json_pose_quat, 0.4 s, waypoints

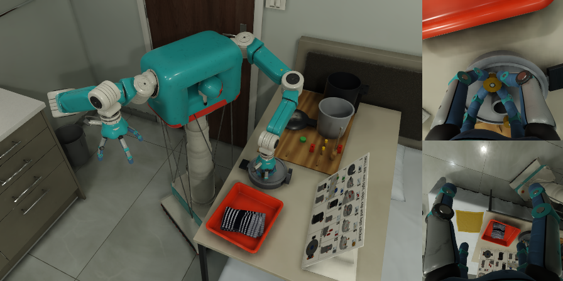R 320 -495 450, 0 0 -100, 0 100 0, 126, tips 0 -73 123, 72 0 123, 0 72 123, -72 0 123. L 471 45 60, -1 0 -100, -58 -81 1, 21, tips 0 17 123, 18 0 123, 0 -18 122, -17 0 123. Base. Camera 1149 -697 1239, -59 40 -70, 59 81 -3
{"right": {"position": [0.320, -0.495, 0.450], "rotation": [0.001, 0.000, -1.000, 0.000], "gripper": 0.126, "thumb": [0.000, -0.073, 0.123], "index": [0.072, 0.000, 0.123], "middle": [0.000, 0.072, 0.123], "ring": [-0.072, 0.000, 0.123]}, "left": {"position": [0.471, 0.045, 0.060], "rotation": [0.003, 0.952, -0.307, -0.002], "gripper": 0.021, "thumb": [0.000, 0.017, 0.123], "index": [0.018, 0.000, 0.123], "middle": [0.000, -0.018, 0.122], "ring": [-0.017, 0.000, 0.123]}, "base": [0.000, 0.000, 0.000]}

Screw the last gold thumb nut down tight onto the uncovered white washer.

{"left": {"rotation": [0.002, 0.729, -0.685, 0.001], "gripper": 0.007, "thumb": [0.000, 0.002, 0.115], "index": [-0.005, 0.000, 0.111], "middle": [0.000, 0.003, 0.111], "ring": [0.005, 0.000, 0.111]}}
